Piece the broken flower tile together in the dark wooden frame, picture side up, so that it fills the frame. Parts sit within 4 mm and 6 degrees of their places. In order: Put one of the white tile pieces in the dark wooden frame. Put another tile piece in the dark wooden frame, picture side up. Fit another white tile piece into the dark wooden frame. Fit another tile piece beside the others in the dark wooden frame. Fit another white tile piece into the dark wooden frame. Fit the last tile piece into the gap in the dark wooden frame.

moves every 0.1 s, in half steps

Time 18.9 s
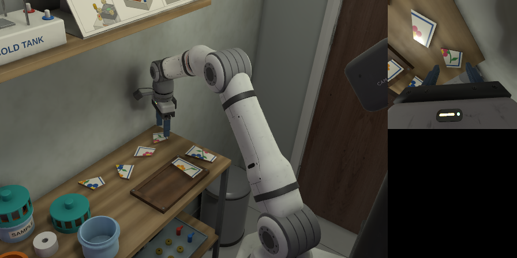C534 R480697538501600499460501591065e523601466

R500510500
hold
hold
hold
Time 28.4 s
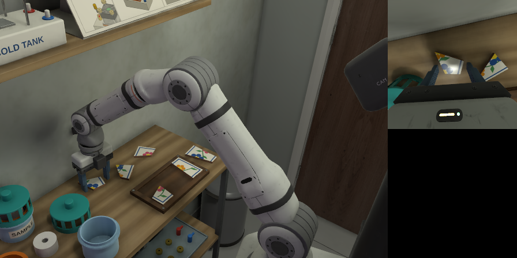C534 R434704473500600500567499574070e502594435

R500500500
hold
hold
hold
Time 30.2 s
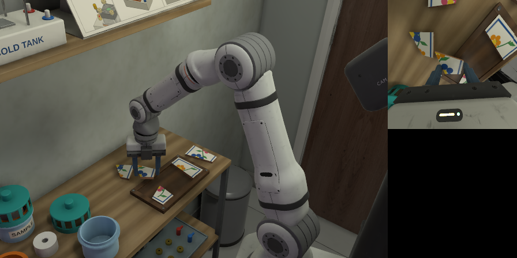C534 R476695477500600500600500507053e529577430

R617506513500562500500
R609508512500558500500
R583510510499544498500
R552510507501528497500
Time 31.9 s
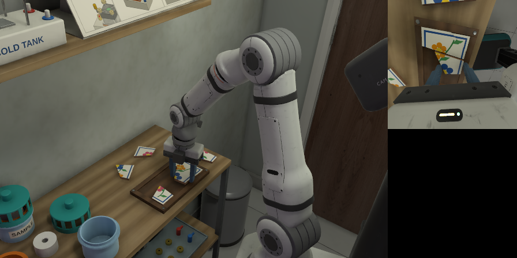C534 R500701479500600500593500464053e539574429

R503508501
R503506501
R503504501
hold
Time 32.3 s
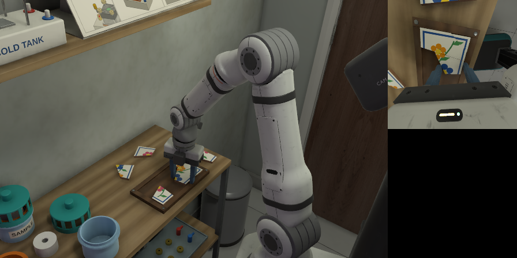C534 R500702479500600500593500464053e539575430

hold
hold
R500502500500500500510
R500502500500500500507
hold
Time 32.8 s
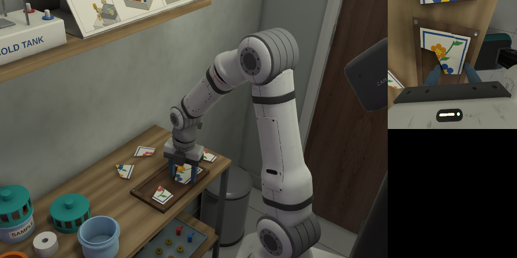C534 R500702479500600500593500464063e539575430

hold
hold
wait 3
R500488500
R498476501500502500523
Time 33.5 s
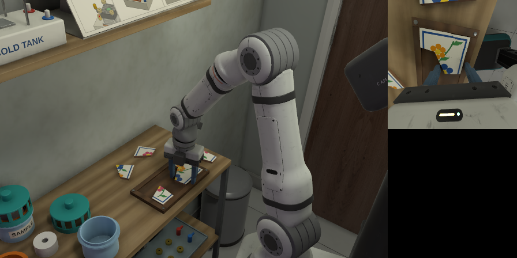C534 R500702479501600500593499464060e539575430

R486472502500512500500
R466480506500526500500
R433486513498552501500
R404486515500574500500
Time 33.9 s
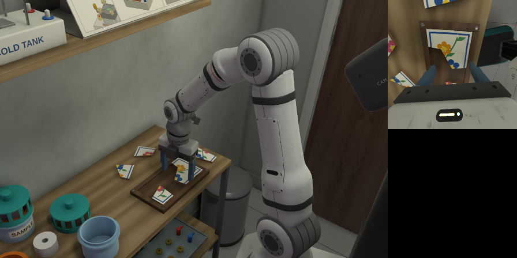C534 R494697480501600500585499447083e537575429

R386488519500590500500
R382494518500594500500
R385500519500594500500
R391504520500588500500
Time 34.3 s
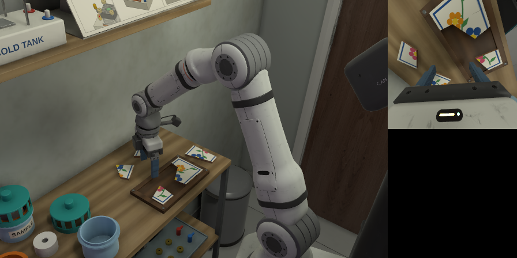C534 R474696484501600500545499411083e525581435

R416506514501568502500
R446506509501544502500
R478508503501520502500
R492510502
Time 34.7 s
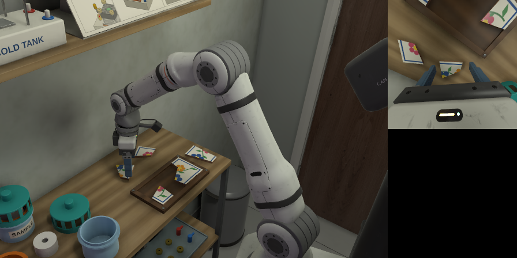C534 R458697487501600500504500400083e517586438

R501510502
hold
R502500499
hold
R500498500500502500500
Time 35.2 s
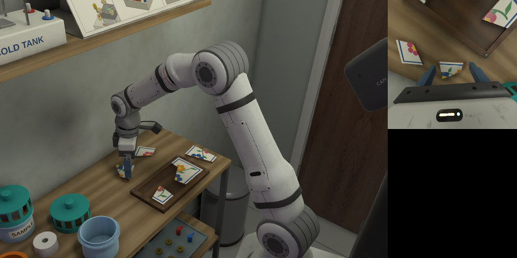C534 R458698487501600500504500400083e517586439

R500500500
hold
hold
R501512502
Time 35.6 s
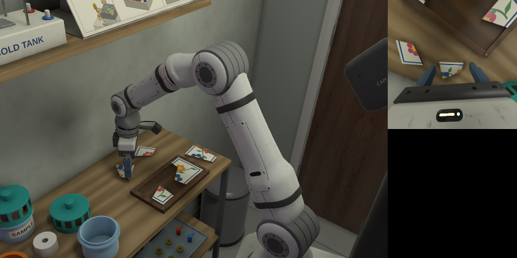C534 R458698487501600500503500400083e517586439

R499524504
R499530504
R501524502
R502514499
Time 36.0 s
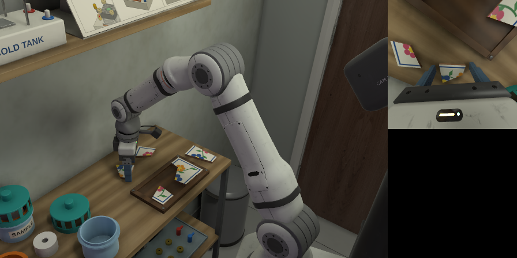C534 R458703487501600500503500400083e515588440

R500506500
hold
R500500500
R500500500500500500472
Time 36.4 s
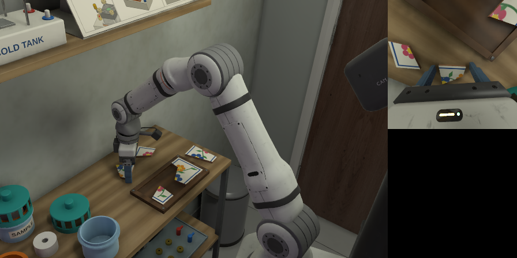C534 R458704487501600500503500400083e514588441

hold
hold
hold
hold
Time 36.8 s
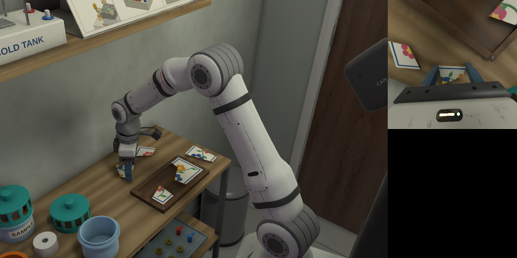C534 R458704487501600500503500400066e514589441

hold
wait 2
R500480500
R502464499500498500500
R504464499501488502500
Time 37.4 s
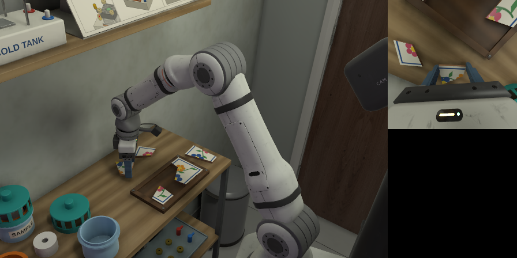C534 R458700487501600500504500400066e516587440

R510482499500474500500
R519494500500446500500
R527494500500422500500
R533492498500406500500
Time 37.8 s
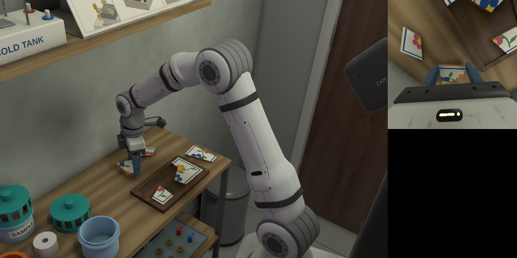C534 R462698487500600500544500410066e519585438

R535494497500402500500
R534496500500400500500
R534496500500400500500
R534496500500398500500
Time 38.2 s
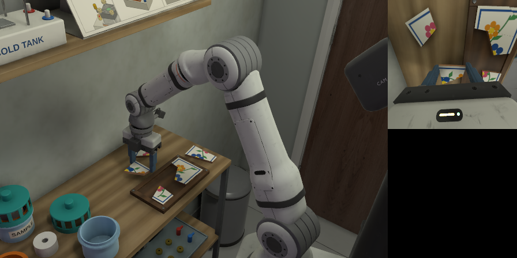C534 R469697487500600500591499459066e523583437

R535498499500398500500
R535496499500398500500
R535498497500400500500
R533500498500400500500
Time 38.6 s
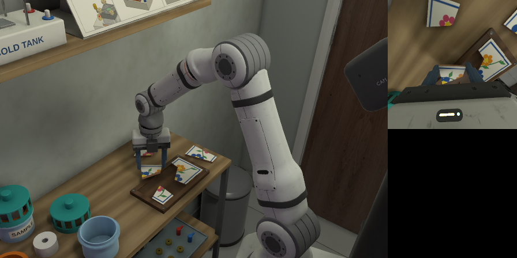C534 R476697487500600499596500527066e527581436

R534500500500400500500
R534502500500400500500
R531502499500408500500
R525502499500430500500
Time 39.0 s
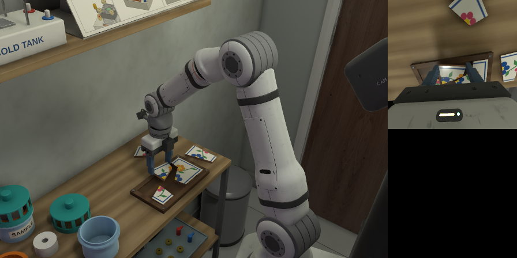C534 R482697486501600499560500580066e530579435

R515502500500454500500
R506506500500478500500
R502510499500492500500
hold
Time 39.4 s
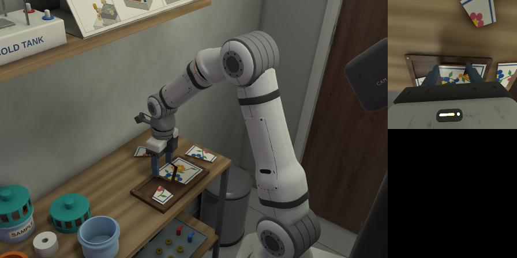C534 R484699486501600499547500588066e531579435

R500504500
hold
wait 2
R501500502
R501502502502500499500
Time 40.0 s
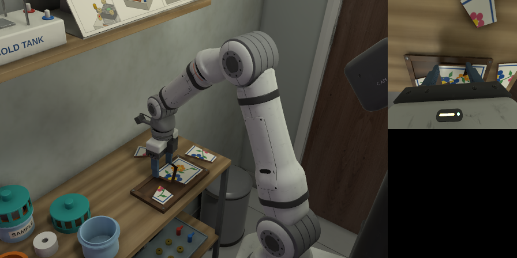C534 R484699486501600499547500588066e530579435

R501506502
R500508500
R500510500
R500510500
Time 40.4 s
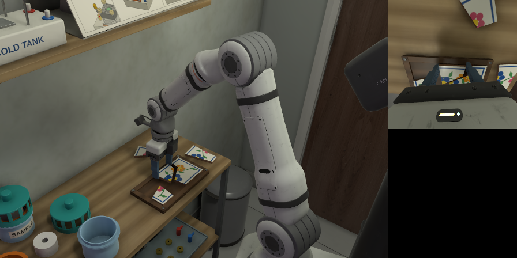C534 R484701487501600500547500588066e530580436

R500508500
R500506500
R500504500
hold
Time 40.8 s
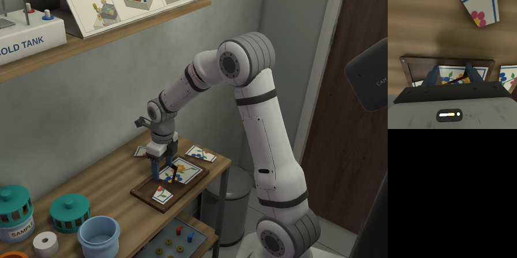C534 R484702487501600500547499588066e529580437

hold
R500502500501500502510
R500502500501500502507
R500502500500500500500
hold
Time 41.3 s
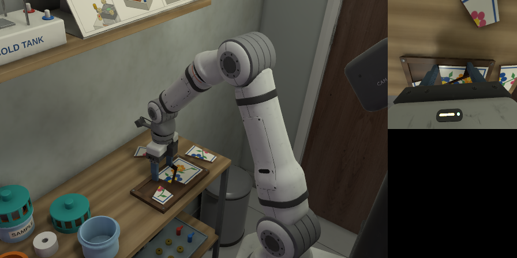C534 R484702487500600501547499588072e529580437

hold
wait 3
R500500500504500499500
R500496500511500494500
R501494497515500493500
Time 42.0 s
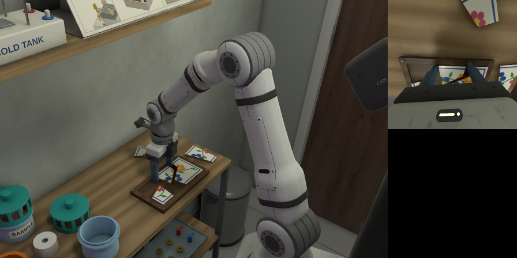C534 R484702487502600503547496588073e529580436

R507494496509500495500
R511498496
R513500496
R511500496
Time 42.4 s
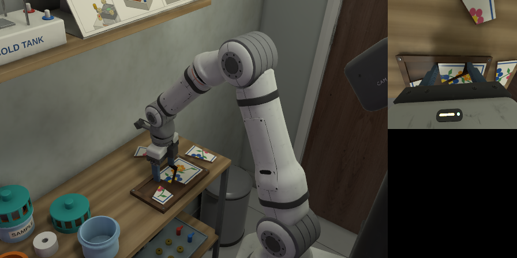C534 R486702486504600507547491588073e530579434

R511498496
R511500503
R508500506
R507500510
